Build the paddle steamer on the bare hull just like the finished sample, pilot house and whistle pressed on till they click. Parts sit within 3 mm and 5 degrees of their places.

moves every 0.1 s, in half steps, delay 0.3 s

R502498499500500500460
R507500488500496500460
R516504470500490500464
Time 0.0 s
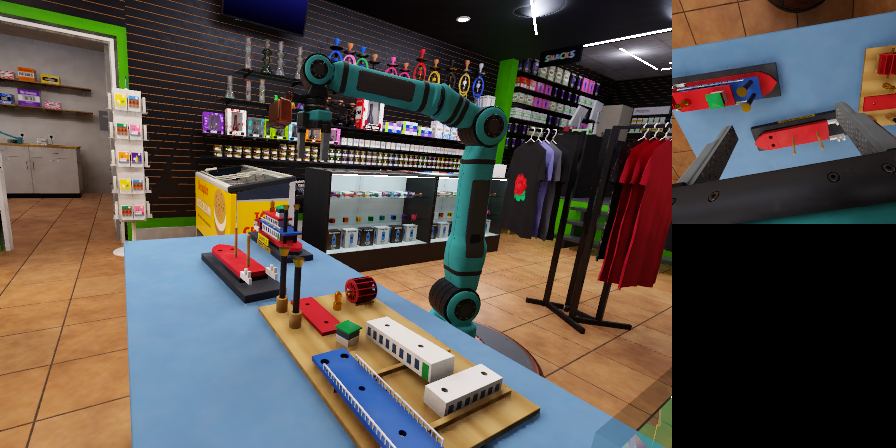C512 R484505500500600500560500420110

R529510442500478500500
R543518412498468501500
R552526391498460499500
R556534379498456499500
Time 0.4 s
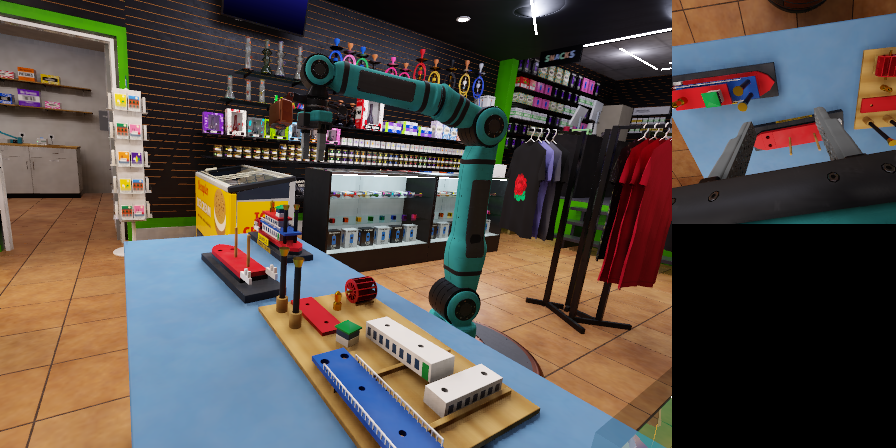C512 R485505497500600500563500422066

R557538375498454499500
R559542374498454499500
R559544374496454499500
R559544374496454499500
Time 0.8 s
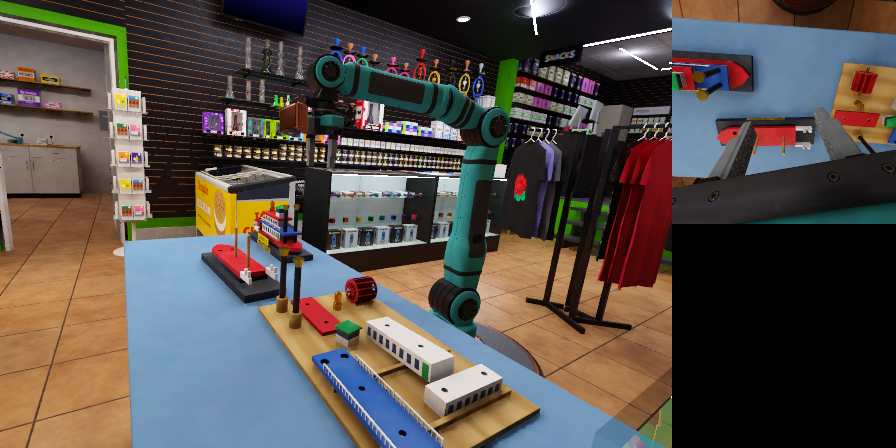C512 R492510480501600500578499437066

R557548375496454499500
R557548375496454499500
R558552377496456499500
R558552377496456499500
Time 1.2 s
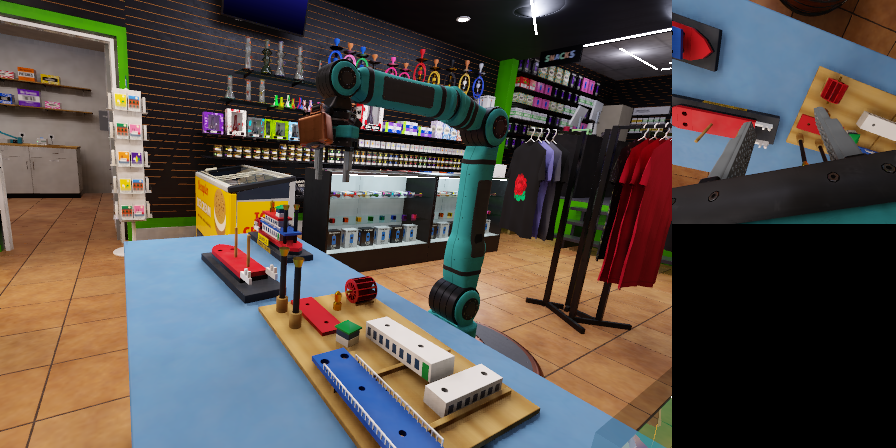C512 R501517461501600499591498459066

R556554379496456499500
R556556379496456499500
R555558380496456499500
R555560380496456499500
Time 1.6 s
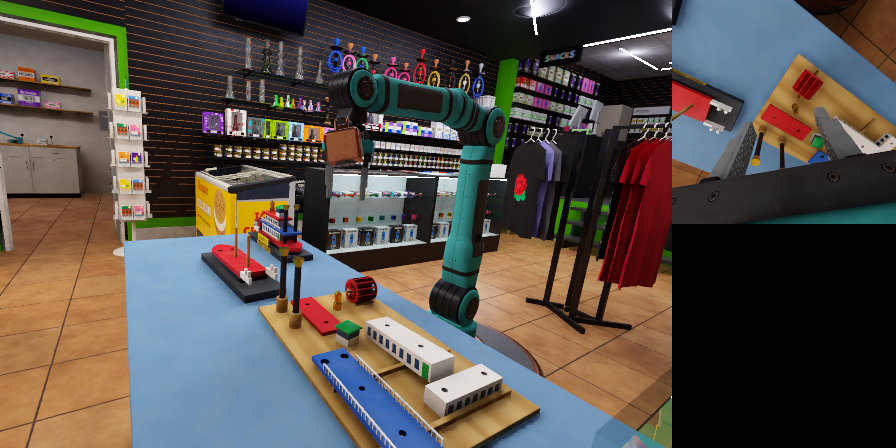C512 R510525441502600498598498482066

R555562380496456499500
R555564380496456499500
R554566384496458499500
R552568385496458499500
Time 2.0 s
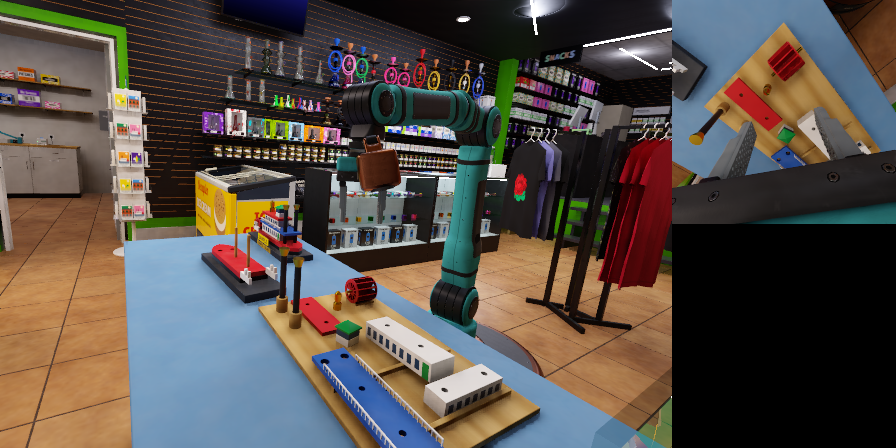C512 R518534422502600497600498507066

R551570389496460499500
R550574392496460501500
R545574404496464501500
R537572418496470501500
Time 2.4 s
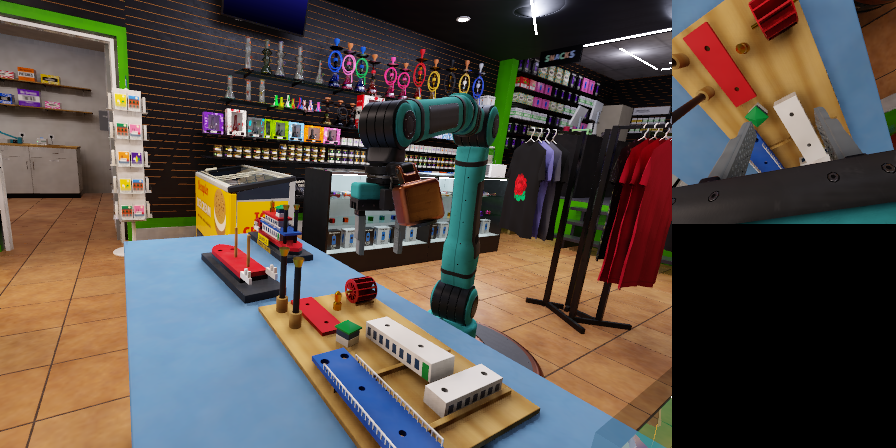C512 R527547401504600496595498532066

R526566440496478499500
R519558459498484499500
R512542478
R507524490
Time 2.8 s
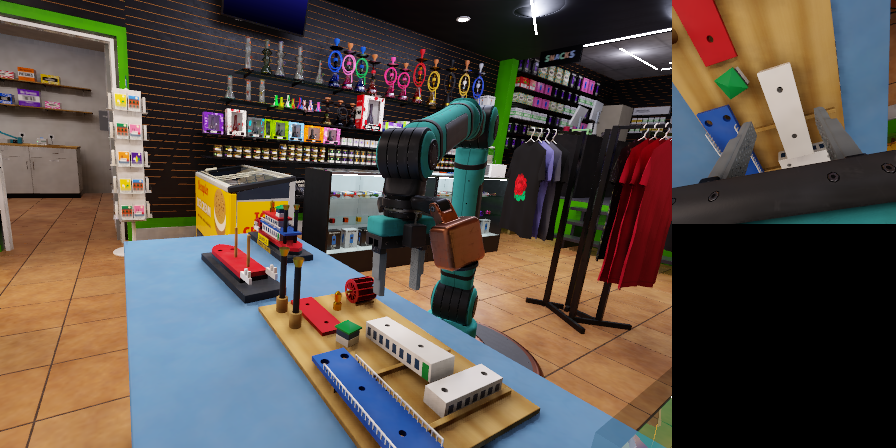C512 R533557388503600496588499547066

R503508497498498501500
hold
hold
hold
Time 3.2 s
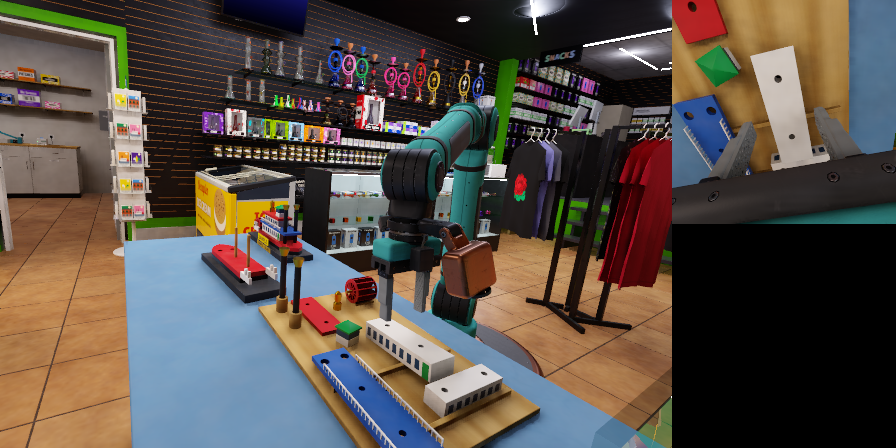C512 R535564384504600496585499552066

hold
hold
R499494504
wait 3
R501498504
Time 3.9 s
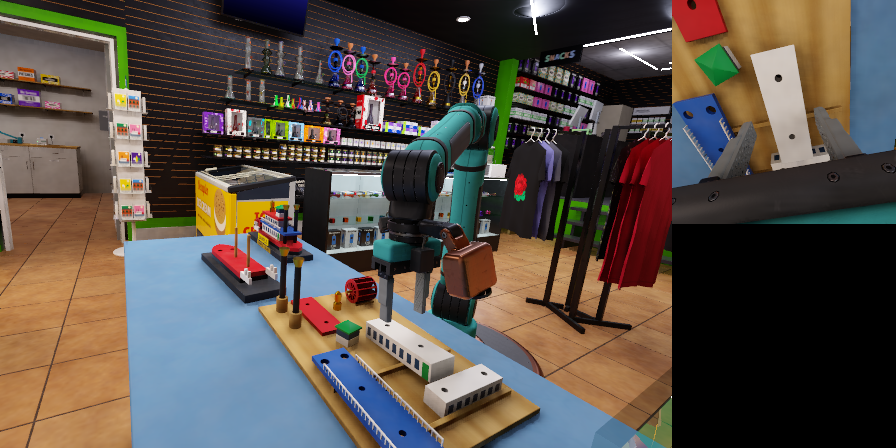C512 R535564384504600495585499552066

R505512503498502501500
R506526500
R508546498
R506558498
R504558499
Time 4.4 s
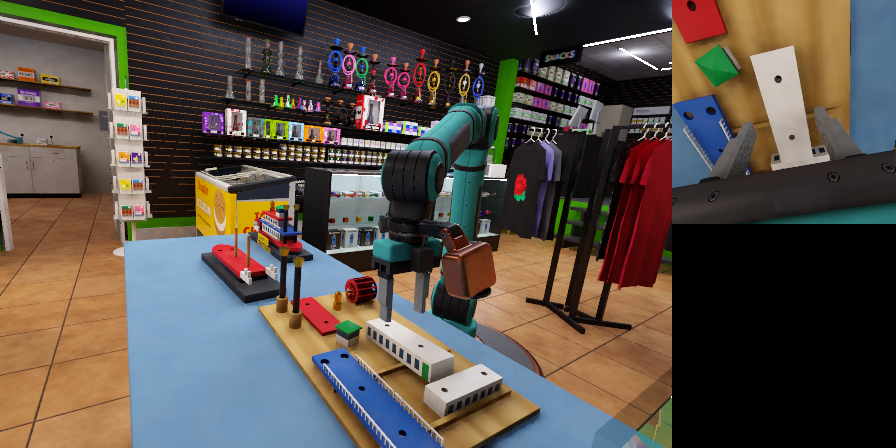C512 R535565384504600495586500552066

R504548499
R502530501
hold
hold
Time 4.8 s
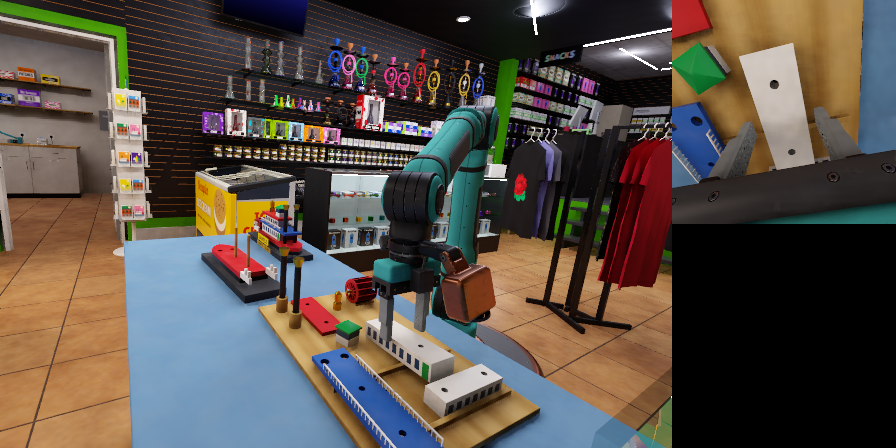C512 R536574383504600494586500551066

hold
hold
R501498502500502500472
hold
hold
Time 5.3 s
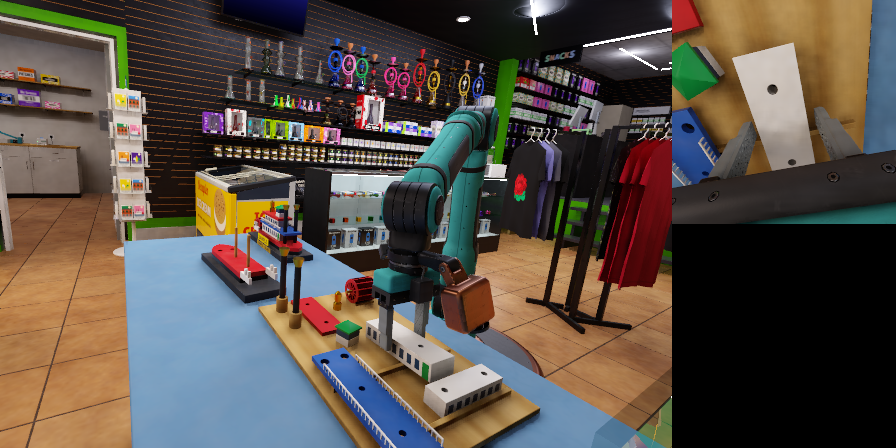C512 R536577383504600494586500551066

hold
R498488507500504500500
R494472514500510500500
R483454536500528500500
R473438566501552498500
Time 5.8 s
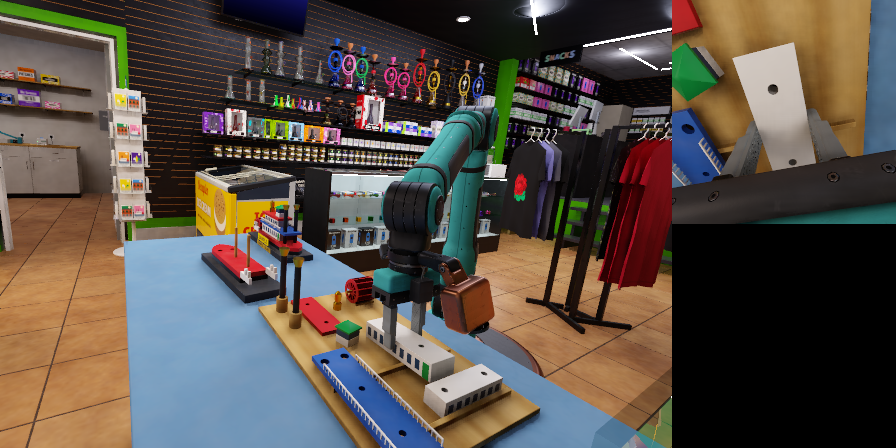C512 R536577383504600494586500551049

R465430594503574497500
R460430612503588497500
R458434619505594496500
R456440621505596496500
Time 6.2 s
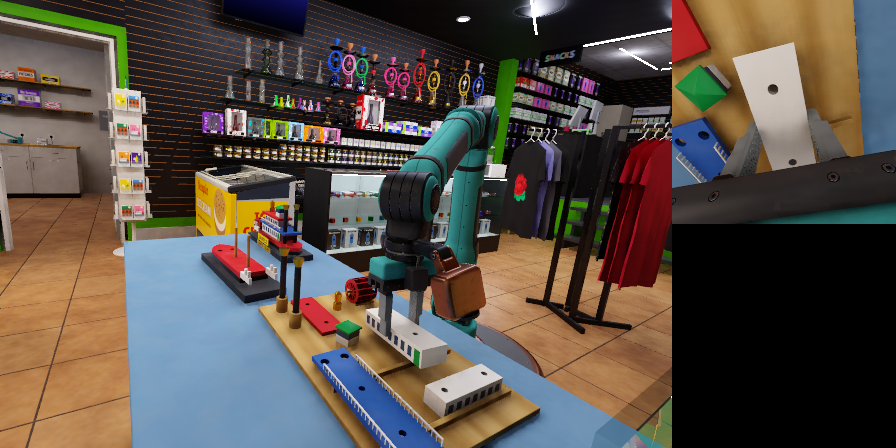C512 R534572387503600494592499539049

R452442620505598496500
R449446617505598496500
R444448614506598498500
R441450611506598498500
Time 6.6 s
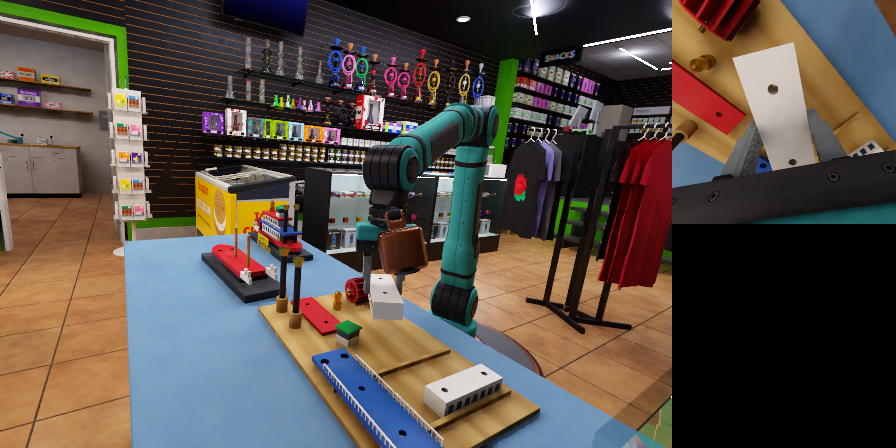C512 R528561405503600495600496491049

R435452606506598498500
R430454602506596498500
R424456597504596499500
R419458594504596499500
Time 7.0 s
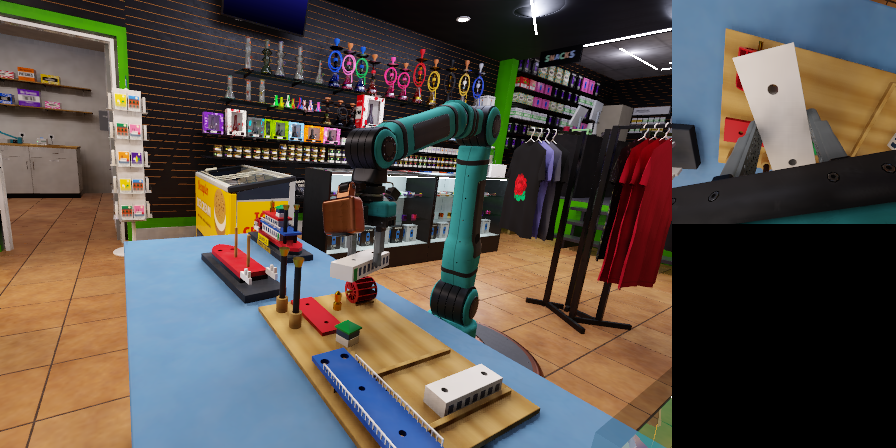C512 R519553423503600495580495441049

R416458589504598499500
R411460587506598498500
R405464582506598500500
R400466577506598500500
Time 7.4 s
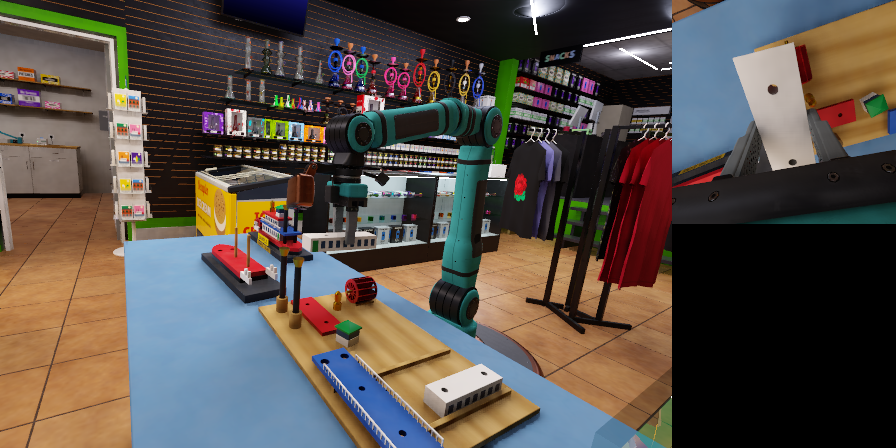C512 R507546438502600496539496408049

R397470574504598501500
R394474573504596501500
R397480568504592501500
R406490563504584501500
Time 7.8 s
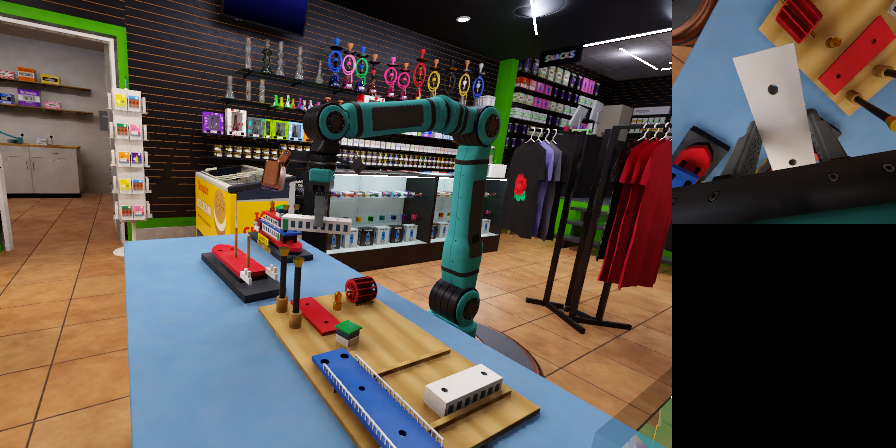C512 R493541451501600498485498401049

R422502554502572501500
R441514542502554501500
R463520530502536499500
R481514514502520499500
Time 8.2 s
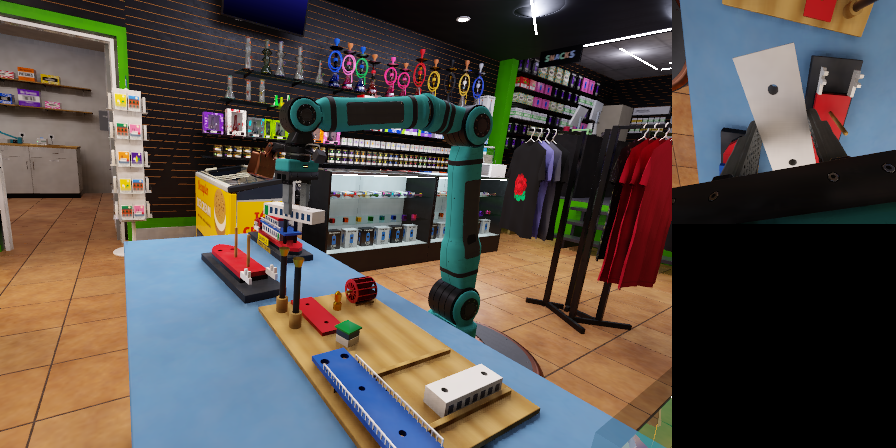C512 R477538462501600499438499421049

R493506506
hold
hold
hold
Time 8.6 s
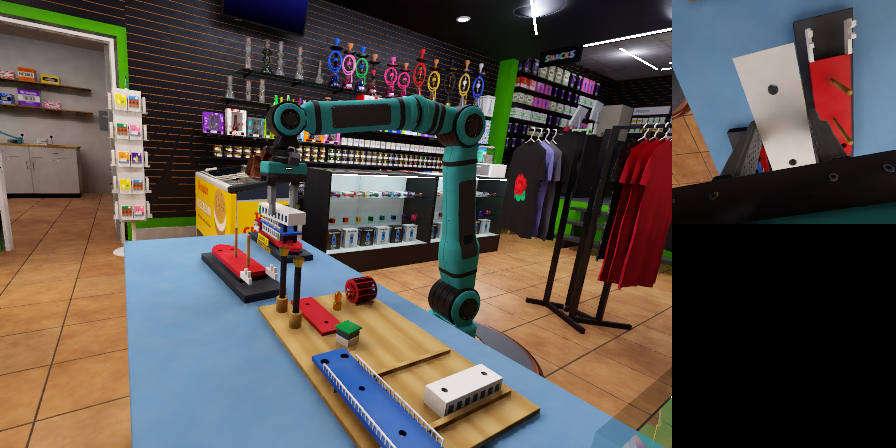C512 R469540468501600500421500439049

hold
hold
R504496499
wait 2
R484498494
R462500490
R430504483
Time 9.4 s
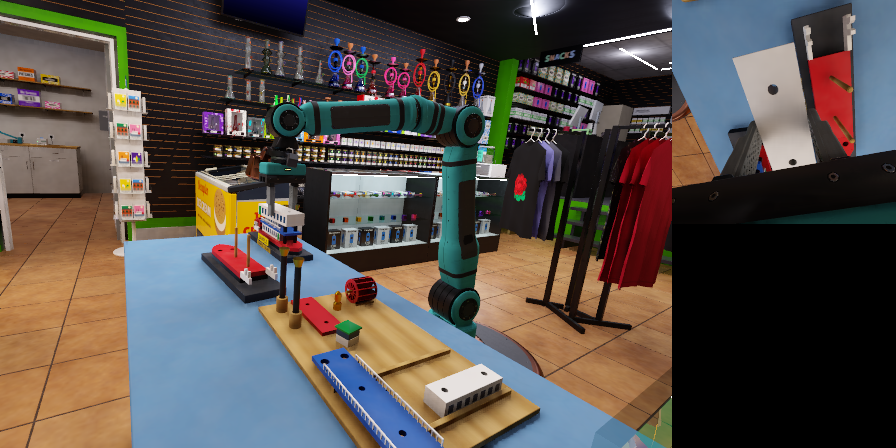C512 R469541468501600500420500440049

R408508477
R402510477499500502500
R408514479
R428520483
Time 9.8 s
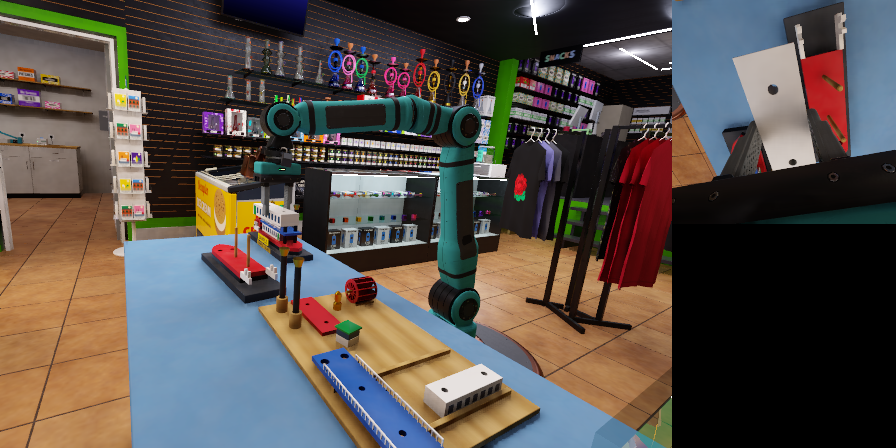C512 R464541467501600500420501440049

R449524488
R471520492
hold
hold
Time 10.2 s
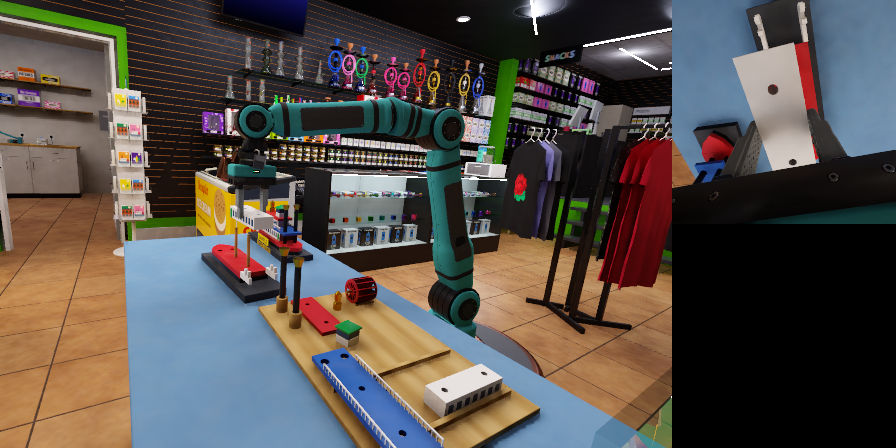C512 R449543463500600500420500440049

hold
R502504499
R500512500500498500500
R500518500
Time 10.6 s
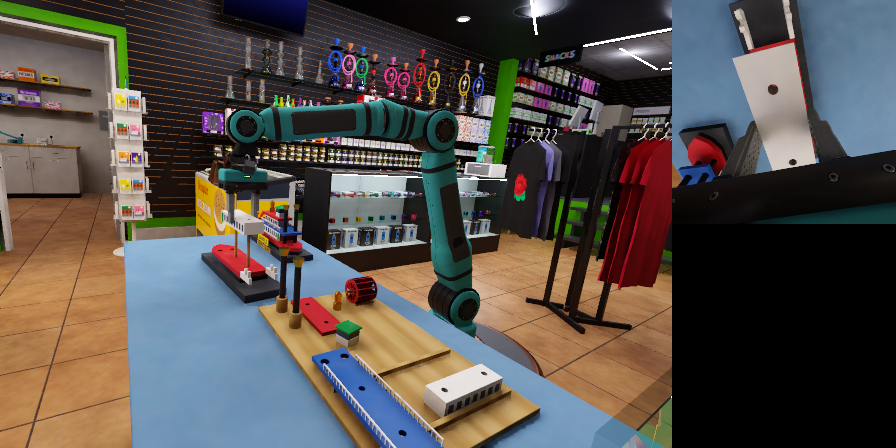C512 R445546462500600499420499440049

R500522500
R502536499500500500500
R502554499
R502566499
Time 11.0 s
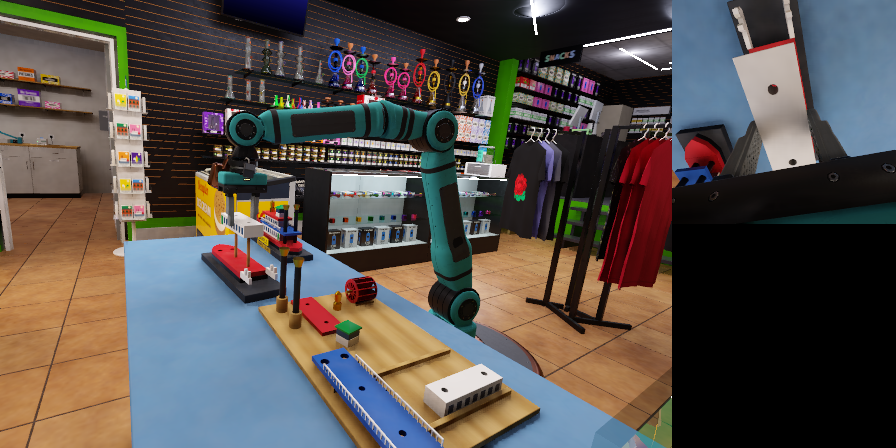C512 R444548462500600499420499440049

R502570499
R502572499
R502570499
R502556499
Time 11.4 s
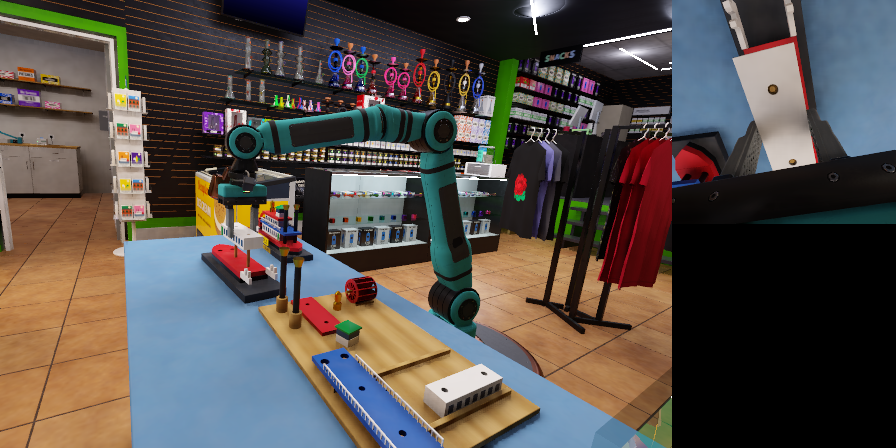C512 R444557462500600499420500440049

R502536499
R502518499
hold
hold
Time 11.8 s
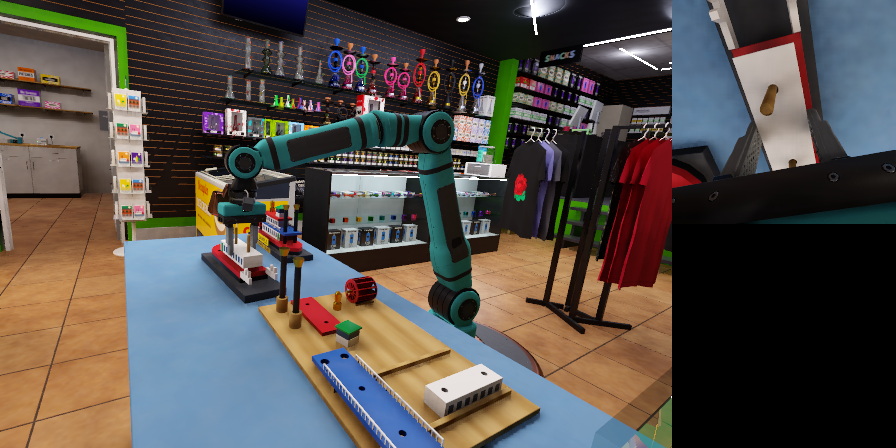C512 R444568462500600499420500440049

hold
R502498499500500500527
hold
hold
hold
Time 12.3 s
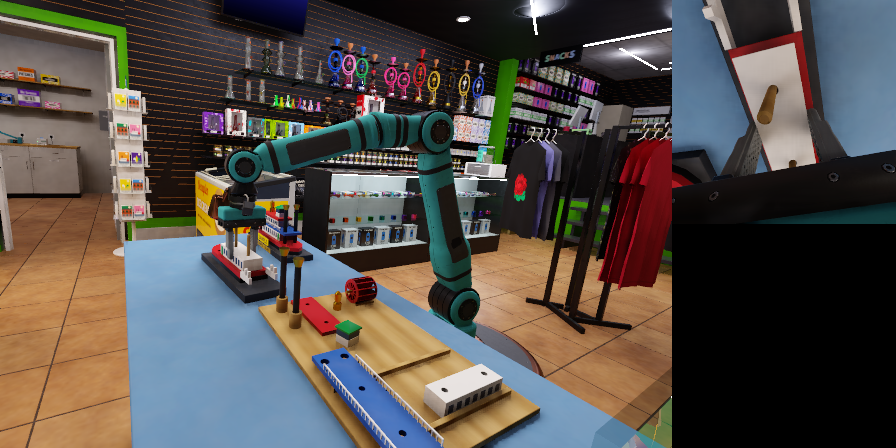C512 R444570462500600500420500440049

R502492501
R502474501
R503448497
R514416483
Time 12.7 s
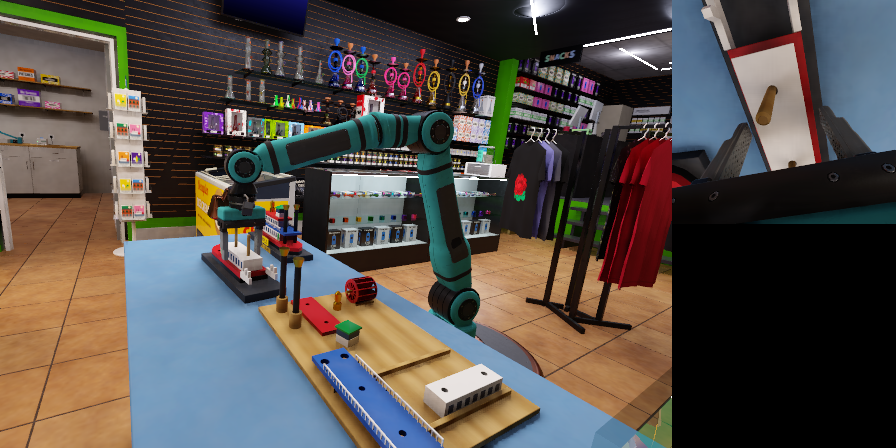C512 R444570462500600500420500440076

R525392464
R544390437500502500500
R560402414
R572424396500504500500
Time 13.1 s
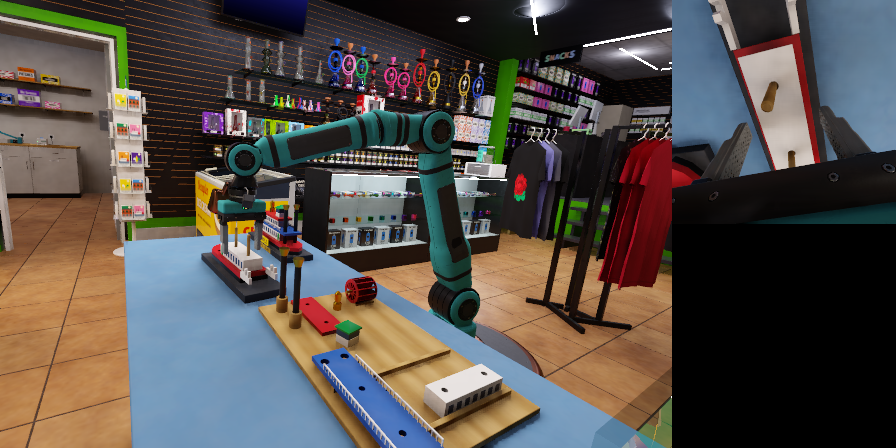C512 R445564462500600499420500440076

R579442385
R583456378
R586468375500502500500
R586478373500504500500
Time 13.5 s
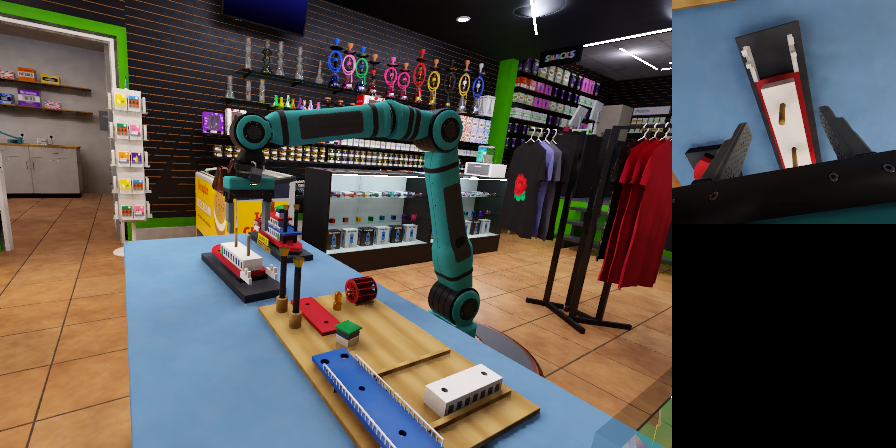C512 R452548450500600500420500441076

R588486372
R586492373498504499500
R588498374
R586504375498504499500
